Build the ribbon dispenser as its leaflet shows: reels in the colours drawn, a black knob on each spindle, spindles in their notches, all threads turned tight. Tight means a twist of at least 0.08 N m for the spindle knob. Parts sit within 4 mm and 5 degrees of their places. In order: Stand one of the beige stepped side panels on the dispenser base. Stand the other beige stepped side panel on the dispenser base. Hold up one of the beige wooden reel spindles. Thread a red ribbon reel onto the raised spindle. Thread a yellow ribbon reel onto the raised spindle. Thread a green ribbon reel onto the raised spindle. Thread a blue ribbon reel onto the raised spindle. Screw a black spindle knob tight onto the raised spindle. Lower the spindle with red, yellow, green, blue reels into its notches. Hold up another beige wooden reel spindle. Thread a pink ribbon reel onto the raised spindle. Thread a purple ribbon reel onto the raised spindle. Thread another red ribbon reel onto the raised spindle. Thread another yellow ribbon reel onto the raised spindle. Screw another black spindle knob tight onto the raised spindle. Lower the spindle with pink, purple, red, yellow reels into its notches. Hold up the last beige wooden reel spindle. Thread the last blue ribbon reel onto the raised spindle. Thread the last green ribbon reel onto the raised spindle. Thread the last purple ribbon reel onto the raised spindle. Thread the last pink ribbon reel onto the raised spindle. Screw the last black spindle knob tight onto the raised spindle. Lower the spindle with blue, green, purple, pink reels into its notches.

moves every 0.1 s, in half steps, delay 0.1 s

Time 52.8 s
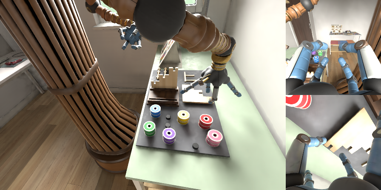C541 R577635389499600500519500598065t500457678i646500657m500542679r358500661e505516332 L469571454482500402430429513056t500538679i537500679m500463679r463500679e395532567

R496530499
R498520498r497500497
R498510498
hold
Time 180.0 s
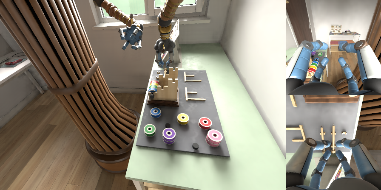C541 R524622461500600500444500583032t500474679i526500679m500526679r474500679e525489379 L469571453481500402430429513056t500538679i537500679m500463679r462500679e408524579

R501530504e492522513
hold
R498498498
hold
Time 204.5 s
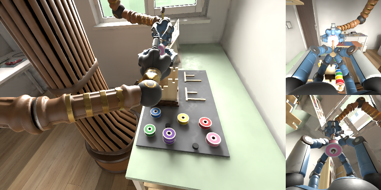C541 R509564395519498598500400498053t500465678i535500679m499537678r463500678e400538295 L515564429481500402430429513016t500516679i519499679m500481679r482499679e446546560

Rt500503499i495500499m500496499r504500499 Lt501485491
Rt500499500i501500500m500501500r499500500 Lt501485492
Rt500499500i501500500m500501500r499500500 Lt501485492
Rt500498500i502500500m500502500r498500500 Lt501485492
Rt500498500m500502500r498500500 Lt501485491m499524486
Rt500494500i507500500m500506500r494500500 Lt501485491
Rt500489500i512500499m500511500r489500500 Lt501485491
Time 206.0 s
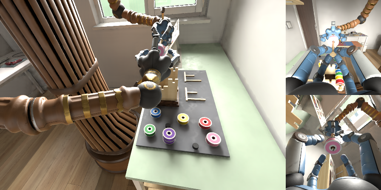C541 R508564389519499598500400499083t500448679i551500679m500551678r449500678e398536294 L515564429481500402430429513016t500517679i519500679m500481679r482499679e446546560

R490510421488496500500e496464468 Lt501485491
R497522430474494499500e512450452 Lt501485491
R503534447462492499500e531438442 Lt501485491
R506538455455490498500e541432440 Lt501485491
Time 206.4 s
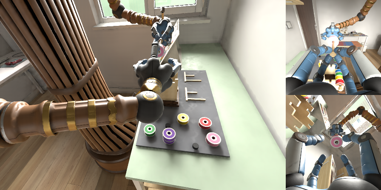C541 R507569374515517597499401517084t500448679i551500679m500551678r449500678e400525284 L515564429481500402430429513016t500517679i519500679m500481679r482500679e446546560

R506538457453490498500e545428444 Lt501485491
R507538459453490498500e548426447 Lt501485491
R507538461453490498500e552424453 Lt501485491
R507540461453492498500e557422456 Lt501485491
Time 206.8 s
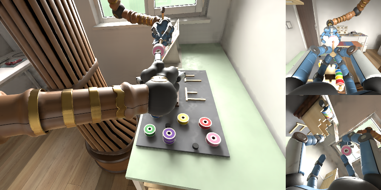C541 R509580364508549587495413549084t500448679i551500679m500551678r449500678e410510273 L515564429481500402430429513016t500517679i519500679m500481679r482500679e446546560

R505540461453492498500e560422462 Lt501485491r514499492
R505538459453490498500e566420467 Lt501485491
R505538459453490498500e573422474 Lt501485492
R507540461454492500500e578426482 Lt501485492
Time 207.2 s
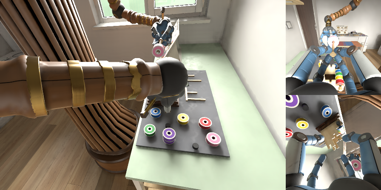C541 R510590354503576565489435575084t500448679i551500679m500552678r449500678e423493266 L515564429481500402430429513016t500516679i519500679m500481679r482499679e446546560

R507540463454492500500e583432489 Lt501485492
R505538463453490498500e584440497 Lt501485492
R505540461453490498500e585452505 Lt501485491
R505542461453490498500e584464511 Lt501485491
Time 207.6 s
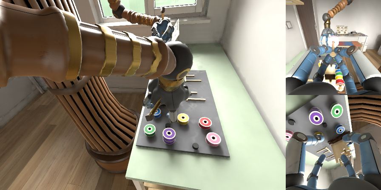C541 R512600344500593536483464592084t500448679i551500679m500552678r449500678e440480265 L515564429481500402430429513016t500517679i519500679m500481679r482499679e446546560

R505546463453490498500 Lt501485491r514500493
R506556465455490498500 Lt501485492
R504568467460492499500 Lt501485492
R499570480474496499500 Lt501485491
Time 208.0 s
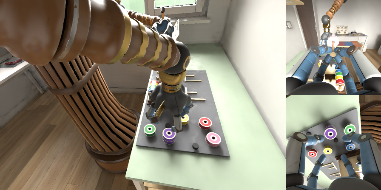C541 R514613335500600505476495597084t500448679i551500679m500552678r449500678e456481270 L515564429481500402430429513016t500517679i519500679m500481679r482500679e446546560

R497562492 Lt501485491
R494536501 Lt501485491
R496510503 Lt501485491
R498500502498500498500 Lt501485491
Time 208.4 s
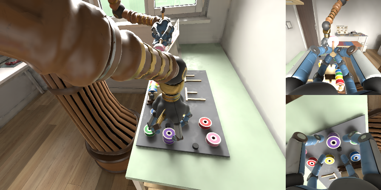C541 R514622333500600501475499597084t500448679i551500679m500552678r449500678e458487272 L515564429481500402430429513016t500517679i519500679m500481679r482500679e446546560

Lt501485491
Lt501485491
R498502500t500502500i498500500m500498500r502500500 Lt501485491
R496520501t500504500i495500500m500496500r504500500e491528505 Lt501485491
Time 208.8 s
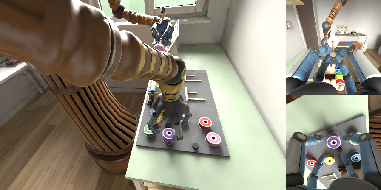C541 R514622333500600500475500597083t500449679i551500679m500551678r449500678e458487272 L515564429481500402430429513016t500517679i519500679m500481679r482500679e446546560

R496540502t500504500e479556511 Lt501485491
R498544502t500504500i496500500m500496500r504500500e483554512 Lt501485491
R498538502t500504500i496500500m500496500r504500500 Lt501485492
R498530502t500504500i496500500m500496500r504500500 Lt501485492
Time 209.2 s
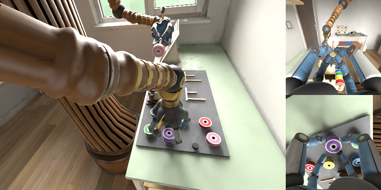C541 R514631333500600500475500597073t500454679i546500679m500547678r454500678e455497274 L515564429481500402430429513016t500517679i519500679m500481679r482500679e446546560

R498522502t500504500i496500500m500496500r504500500 Lt501485492
R498510500t500504500i496500500m500496500r504500500 Lt501485491
R498502500500500500500t500504500i496500500m500496500r504500500 Lt501485491m500524485
Rt500504500i496500500m500496500r504500500 Lt501485491
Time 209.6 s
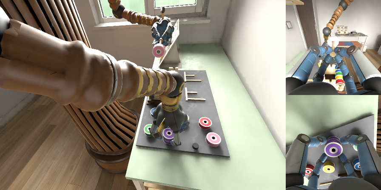C541 R514634334500600500475500597063t500459678i541500679m500542678r458500678e455499275 L515564429481500402430429513016t500517679i519500679m500481679r482500679e446546560

R498498502t500504500i496500500m500496500r504500500 Lt501485491
Rt500504500i496500500m500496500r504500500 Lt501485492
Rt500504500i496500500m500496500r504500500 Lt501485492
Rt500499500i495500500m500496500r504500500 Lt501485492
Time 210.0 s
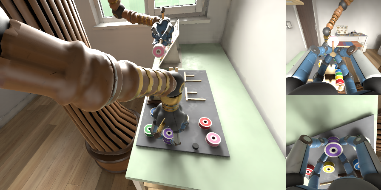C541 R514634334500600500475500597055t500463679i537500679m499538679r462500679e455499275 L515564429481500402430429513016t500517679i519500679m500482679r482500679e446546560

R498494500t500502499i497500499m501497499r502500499 Lt501485491
R498474500t500507497i491500496m501491496r509500496 Lt501485491
R498448502t500512495i484500492m500485493r515501493 Lt501485491m499523486
R499424506506502499500t500512495i483500492m500484493r517501493 Lt501485491
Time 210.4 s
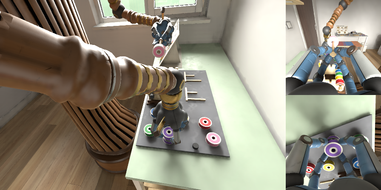C541 R514628334500600500475500597053t500464678i536500678m500536678r464499678e455496274 L516564429481500402430429513016t500517679i519500679m500482679r482500679e446546560

R496412513514502500500 Lt501485491
R493414521529506502500 Lt501485491
R492420531541508503500 Lt501485492
R491432536547510502500 Lt501485492
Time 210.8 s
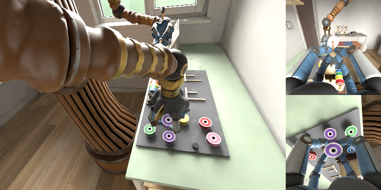C541 R513610339500598519479481596052t500465678i535500678m499536678r464499678e445486267 L515564429481500402430429513016t500517679i519500679m500482679r482500679e446546560

R489442538549510502500 Lt501485492
R491446539551510503500 Lt501485491
R493446539551510503500 Lt501485491
R491446539551510501500 Lt501485491
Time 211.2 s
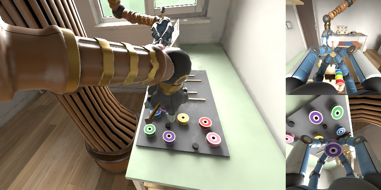C541 R511597348501585552487448585052t500465678i535500678m499536678r464499678e429490265 L515564429481500402430429513016t500517679i519500679m500482679r482500679e446546560

R489446540551510501500 Lt501485491
R491448539549512502500e432568523 Lt501485491
R491448541549512502500e447558523 Lt501485491
R491448541551510501500e451560529 Lt501485492
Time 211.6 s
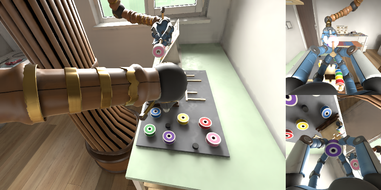C541 R509585358506562579494422562052t500465678i535500678m499536678r464499678e414502269 L515564429481500402430429513016t500517679i519500679m500482679r482500679e446546560

R491448541551510501500e448572537 Lt501485492
R490448544549510502500e449578545 Lt501485492
R490448544549510502500e452578551 Lt501485491
R490448548551510501500e457576556 Lt501485491
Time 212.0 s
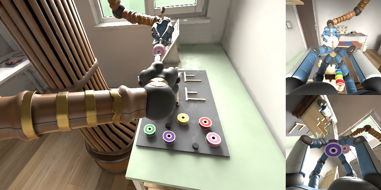C541 R507572367512530595499405530052t500465678i535500678m499536678r464499678e403517278 L515564429481500402430429513016t500517679i519500679m500482679r482500679e446546560

R493452551548510500500e465574559 Lt501485491
R497464557536508501500e478562551 Lt501485491m500523486
R502476558524504501500e493548539 Lt501485491
R503488554512502500500e505532524 Lt501485491
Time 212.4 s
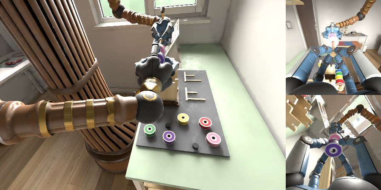C541 R507563379517504598500400503052t500465678i535500678m499536678r464499678e397530288 L515564429481500402430429513016t500517679i519500679m500482679r482500679e446546560

R503496542e510518513 Lt501485491
R501498522502500500500e507508505 Lt501485492
Ri484498494m501484494 Lt501485492
R498500500 Lt501485491
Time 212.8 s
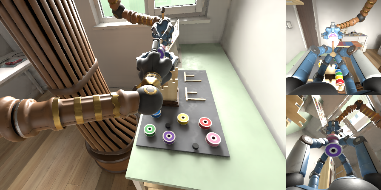C541 R508563384518501598501400501052t500465678i535500678m499536678r464499678e398532290 L515564429481500402430429513016t500517679i519500679m500482679r482500679e446546560

Lt501485491
Lt501485491
Lt501485491
R498502502 Lt501485491
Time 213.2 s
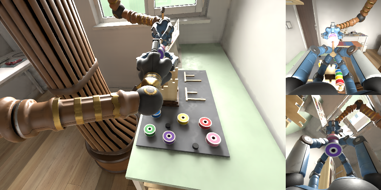C541 R508563384518501598501400501052t500464678i536499678m500536678r464500678e398532290 L515564429481500402430429513016t500517679i519500679m500482679r482500679e446546560

R496508503504500499500 Lt501485491
R496508503506500499500 Lt501485492
R499504506 Lt501485492
R500500512 Lt501485491
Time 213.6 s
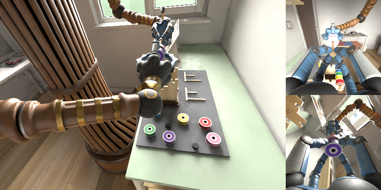C541 R508564385518498598500400498052t500464678i536499678m500536678r464500678e398534292 L515564429481500402430429513016t500517679i519500679m500482679r482500679e446546560

R500498514 Lt501485491
R500498516 Lt501485491
R500498518 Lt501485491m499523486
R501498520 Lt501485491
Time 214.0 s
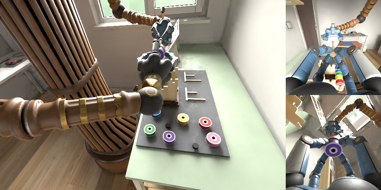C541 R508564388518499598500400498052t500464678i536499678m500536678r464500678e399535293 L515564429481500402430429513016t500517679i519500679m500482679r482500679e446546560

R503498524 Lt501485491
R503498526e513504504 Lt501485492
R502498528e512504502 Lt501485492
R501498522i484500493r515500494e508506503 Lt501485491
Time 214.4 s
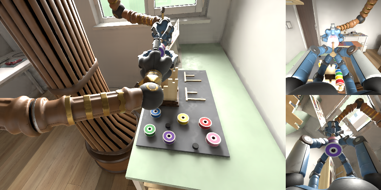C541 R509564394517499598500400498052t500464678i536499678m500536678r464500678e401536294 L515564429481500402430429513016t500517679i519500679m500482679r482500679e446546560

R500500512e506504503 Lt501485491
Re504500501 Lt501485491
Lt501485491
Lt501485491
R498498500 Lt501485491
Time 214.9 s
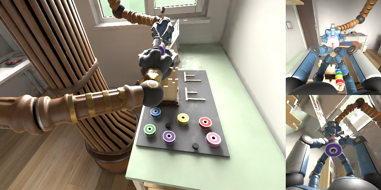C541 R509564395518499598500400498052t500464678i536500678m500536678r464499678e402537294 L515564429481500402430429513016t500517679i519500679m500482679r482500679e446546560

Rt500508497i488499495m500488495r512500495 Lt501485492
Rt500503499i496500499m500496499r504500499 Lt501485492
Rt500499500i501500500m500501500r499500500 Lt501485491
Rt500499500i501500500m500501500r499500500 Lt501485491
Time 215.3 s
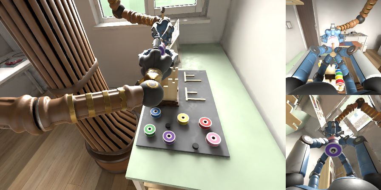C541 R509564395518499598500400499055t500463678i537500679m500537678r463499678e402537294 L515564429481500402430429513016t500517679i519500679m500482679r482500679e446546560

Rt500498500i502500500m500502500r498500500 Lt501485491
Rt500498500i502500500m500502500r498500500 Lt501485491
Rt500494500i507500500m500506500r494500500 Lt501485491
Rt500489500i512500500m500511500r489501500 Lt501485491
Rt500489500i512500500m500511500r489501500 Lt501485491
Rm500508500 Lt501485491
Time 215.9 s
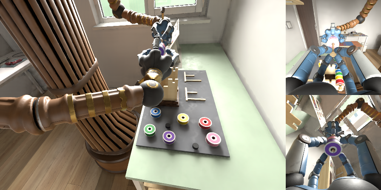C541 R509564395518499598500400499072t500454679i546500679m500545678r455500678e402537294 L515564429481500402430429513016t500517679i519500679m500482679r482500679e446546560

Rr496500500 Lt501485491
Rt500499500 Lt501485492
R497498496 Lt501485492
R493500475 Lt501485491
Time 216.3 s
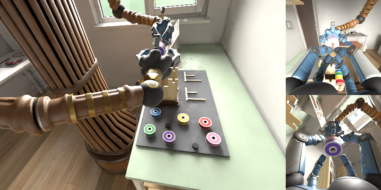C541 R509564395518499598500400498082t500449679i552500679m500551678r449500678e402537294 L515564429481500402430429513016t500517679i519500679m500482679r482500679e446546560

R490502451500500498500 Lt501485491
R495506430494498497500e499476476 Lt501485491r513499493
R506514423485494496500e521464461 Lt501485491
R524528440471488494500 Lt501485491
